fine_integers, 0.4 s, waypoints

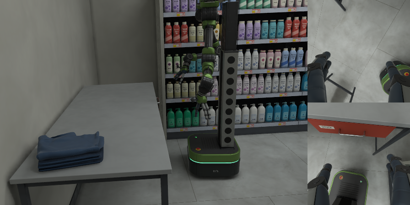R 330 -40 882, 53 7 -84, 27 -96 9, 126, tips 0 -75 146, 12 74 147, -12 74 146. L 181 721 805, -1 23 -97, 45 -86 -21, 126, tips 0 75 145, 12 -74 146, -12 -74 147. Base. Camera 355 2466 1452, 8 -95 -30, -100 -7 -4
33048,-4023,88247,29703,4509,8769,12610,0,-7490,14572,1152,7394,14669,-1151,7414,14622,18068,72054,80530,-28282,-6830,-599,12610,0,7524,14532,1151,-7396,14630,-1151,-7384,14662,0,0,0

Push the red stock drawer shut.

done
